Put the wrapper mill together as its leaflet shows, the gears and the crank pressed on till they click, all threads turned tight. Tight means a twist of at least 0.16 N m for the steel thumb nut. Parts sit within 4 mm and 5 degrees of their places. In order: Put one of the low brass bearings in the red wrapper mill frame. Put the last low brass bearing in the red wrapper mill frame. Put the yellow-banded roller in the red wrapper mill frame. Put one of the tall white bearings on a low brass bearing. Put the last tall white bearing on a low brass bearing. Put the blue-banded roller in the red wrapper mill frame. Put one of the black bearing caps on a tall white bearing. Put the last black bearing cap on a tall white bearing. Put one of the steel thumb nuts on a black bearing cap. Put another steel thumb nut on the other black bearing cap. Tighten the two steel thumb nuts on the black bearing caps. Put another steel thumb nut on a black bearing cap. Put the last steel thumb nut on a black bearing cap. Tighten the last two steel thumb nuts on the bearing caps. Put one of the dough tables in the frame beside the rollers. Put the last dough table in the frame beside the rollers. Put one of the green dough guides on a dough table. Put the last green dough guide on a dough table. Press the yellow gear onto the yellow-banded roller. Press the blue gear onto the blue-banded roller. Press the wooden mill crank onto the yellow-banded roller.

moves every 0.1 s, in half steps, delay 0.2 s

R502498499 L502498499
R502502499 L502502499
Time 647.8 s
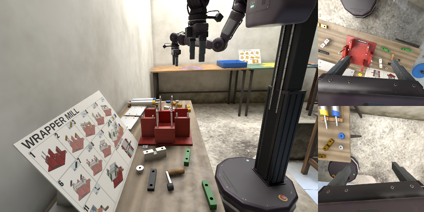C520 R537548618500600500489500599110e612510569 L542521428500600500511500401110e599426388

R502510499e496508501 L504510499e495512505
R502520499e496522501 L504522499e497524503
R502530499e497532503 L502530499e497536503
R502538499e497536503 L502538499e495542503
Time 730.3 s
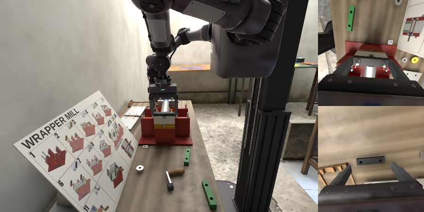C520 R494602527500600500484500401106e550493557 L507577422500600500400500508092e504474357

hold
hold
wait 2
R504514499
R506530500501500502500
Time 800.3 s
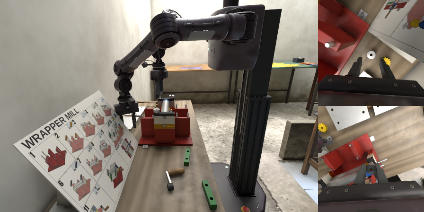C520 R503568475500600500541500591025e522468541 L463602440504599491410500457046e512493408

hold
R501500504 L501498502
hold
R503498505 L503498503
R503498503
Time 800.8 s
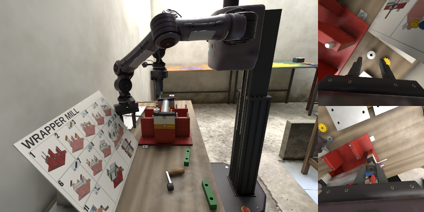C520 R503568475500600500541500591025e522468541 L463602440504599491410500457046e512493408

hold
hold
R501500502
R501506502
R503508503
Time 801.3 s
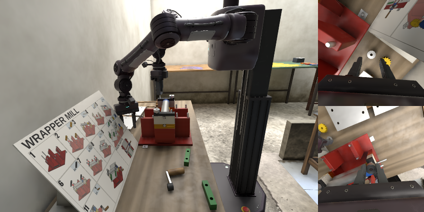C520 R503568475500600500541500591025e522468541 L463602440504599491410500457046e512494408

R504508501
R502510500
R502510500
R501508502
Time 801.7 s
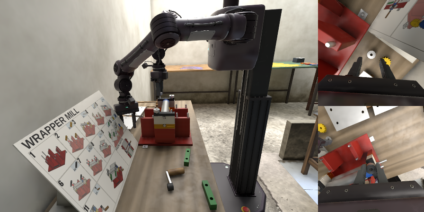C520 R503571475500600500541500591025e521470541 L463602440504599491410500457046e512494408

R503508503
R503506503
R501502502
hold
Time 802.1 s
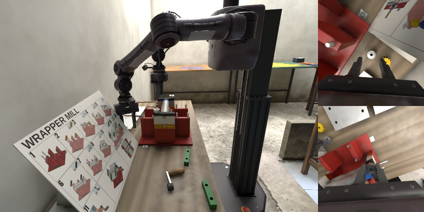C520 R503572475500600500541500591025e521470540 L463602440504599491410500457046e512494408

hold
L503512497
L504528493
L506536493
L505538495
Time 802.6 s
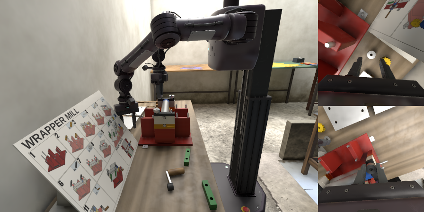C520 R503572475500600500541500591025e521471540 L463605439505599491410500457046e512496409

L502532499
L502522499
hold
L502500500
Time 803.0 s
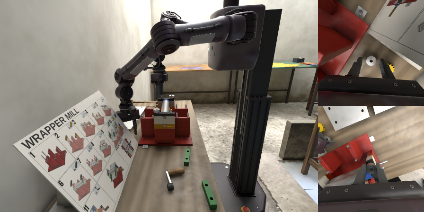C520 R503572475500600500541500591025e521471540 L464612438505599491410500457046e512500410

L501498502500500500467
hold
hold
hold
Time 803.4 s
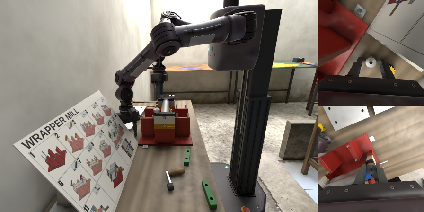C520 R503572475500600500541500591025e521471540 L464613438505599491410500457046e512501410

hold
hold
hold
hold
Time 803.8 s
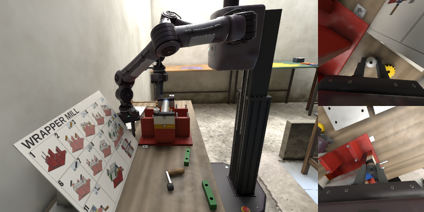C520 R503572475500600500541500591025e521471540 L464613438505599491410500457027e512501410

L503476505
L504454509
L503442511
L503440511
L505446505
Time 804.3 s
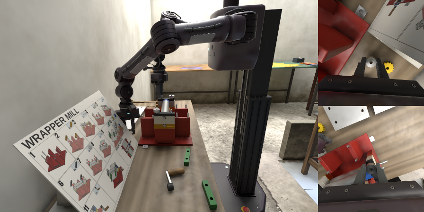C520 R503572475500600500541500591025e521471540 L464605440504599491410500457027e512496408

L510450501
L522438495
L532424490
L532430488
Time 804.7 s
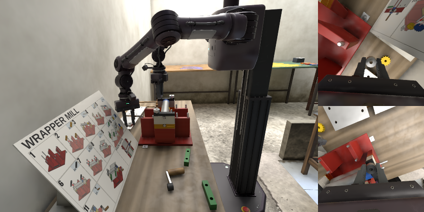C520 R503572475500600500541500591025e521471540 L465594440504599491410500457027e513489403

L529444491
L531458491e514470479
L542462488e519462474
L564454477e532462455
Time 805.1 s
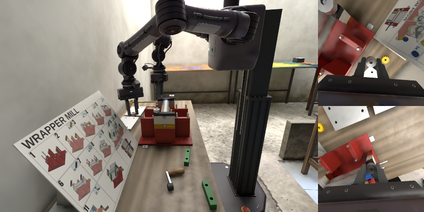C520 R503572475500600500541500591025e521471540 L472580438504599491410500457027e517481395

L582444469e545454445
L598446465e555458438
L606452463e563470432
L607464461498498500500e565476438
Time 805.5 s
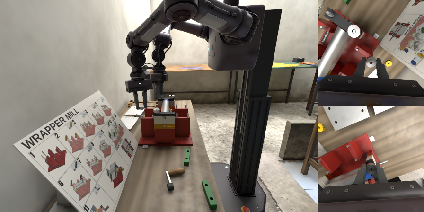C520 R503572475500600500541500591025e521471540 L487570432504600491410500457027e528471382

L605478463e564488444
L586490470e551506453
L561500481500500498500e535512468
L532516490
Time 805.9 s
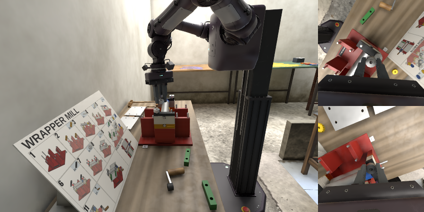C520 R503572475500600500541500591025e521471541 L509563424503600491410499456027e542469369

L513526497
L504520499
hold
L501498502
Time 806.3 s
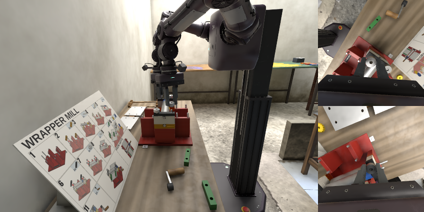C520 R503572475500600500541500591025e521471541 L515568421504599491410500456027e543472367

hold
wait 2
L501500502
L501506502
L501508502
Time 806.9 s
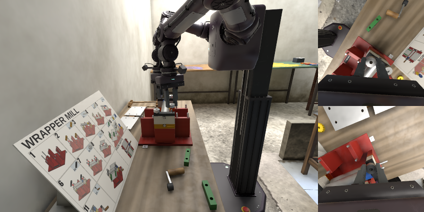C520 R503572475500600500541500591025e521471541 L515568421504599491410500456027e543472367

L501508502
L501510502500502500500
L501510502
L501508502
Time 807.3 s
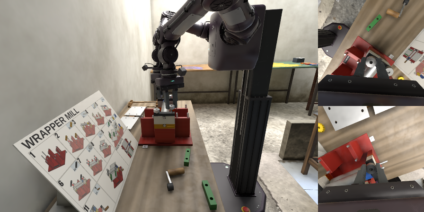C520 R503572475500600500541500591025e521471541 L515570421504599491410500457027e542473368

L501508502
L501506502500500500512
hold
L504500501
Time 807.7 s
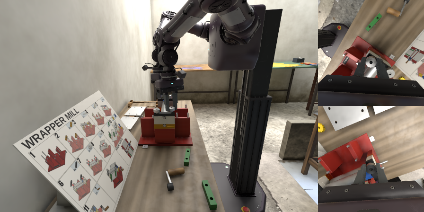C520 R503572475500600500541500591025e521471541 L515572422504599491410500457027e541473368

hold
hold
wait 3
L501478502
L501458502500494502503
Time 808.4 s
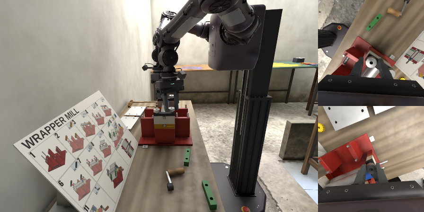C520 R503572475500600500541500591025e521471541 L515572422504599491410500457039e542474368

L501460502499478504500
L502472500501460504500
L500482500502438507500e515500491
L502488500504418507500e517504490
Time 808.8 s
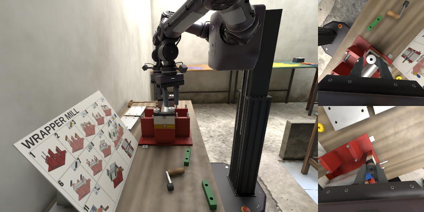C520 R503572475500600500541500591025e521471540 L515565422503600492418498443039e545472366

L501490502506408508500e520512485
L500490502506408508500e520514485
L502494500505424505500
L502498500503444503500
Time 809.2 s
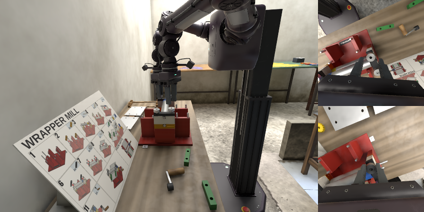C520 R503572475500600500541500591025e521471541 L515563422502600497463498407042e550474363

L501510502502468500500
L501522502500488500500
L501516502
L502504500
